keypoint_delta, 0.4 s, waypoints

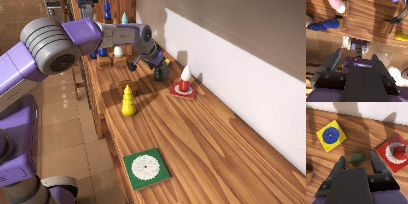R 47 412 749, 38 82 43, 75 0 -66, 75. L -228 234 725, 0 100 0, 40 0 -92, 94. Camera 460, 3 62 78, 100 -5 0

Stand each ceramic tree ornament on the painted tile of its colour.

R503505503517500485482500516 L500500500
